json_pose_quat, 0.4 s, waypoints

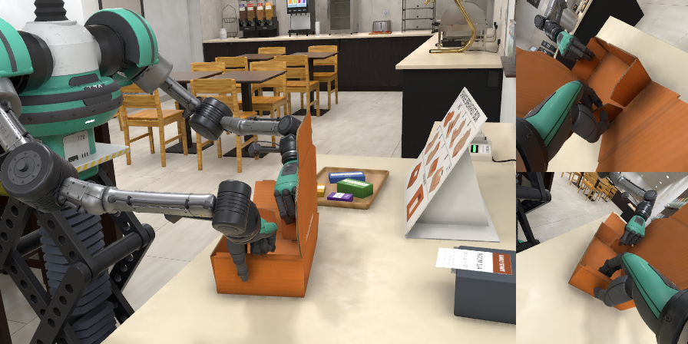R 514 -128 49, -8 18 -98, -23 95 19, 15, tips 16 33 124, 24 63 125, 6 63 124, -10 43 55, -22 41 51. L 508 113 42, 22 -7 -97, -10 99 -10, 0, tips 21 -37 106, 19 -51 107, 7 -45 62, -10 -43 56, -22 -42 50. Base. Camera 943 -921 495, -43 86 -28, 90 43 -5
{"right": {"position": [0.514, -0.128, 0.049], "rotation": [0.027, 0.119, -0.988, -0.094], "gripper": 0.015, "thumb": [0.016, 0.033, 0.124], "index": [0.024, 0.063, 0.125], "middle": [0.006, 0.063, 0.124], "ring": [-0.010, 0.043, 0.055], "little": [-0.022, 0.041, 0.051]}, "left": {"position": [0.508, 0.113, 0.042], "rotation": [0.109, -0.055, 0.992, -0.042], "gripper": 0.000, "thumb": [0.021, -0.037, 0.106], "index": [0.019, -0.051, 0.107], "middle": [0.007, -0.045, 0.062], "ring": [-0.010, -0.043, 0.056], "little": [-0.022, -0.042, 0.050]}, "base": [0.000, 0.000, 0.000]}

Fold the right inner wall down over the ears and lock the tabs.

{"right": {"position": [0.509, -0.127, 0.052], "rotation": [0.031, 0.106, -0.990, -0.085], "gripper": 0.000, "thumb": [0.016, 0.041, 0.122], "index": [0.023, 0.060, 0.124], "middle": [0.006, 0.061, 0.123]}, "left": {"position": [0.508, 0.115, 0.036], "rotation": [0.106, -0.044, 0.992, -0.045], "thumb": [0.023, -0.056, 0.094], "index": [0.023, -0.034, 0.095], "ring": [-0.010, -0.042, 0.056], "little": [-0.022, -0.042, 0.051]}, "base": [0.000, 0.000, 0.001]}
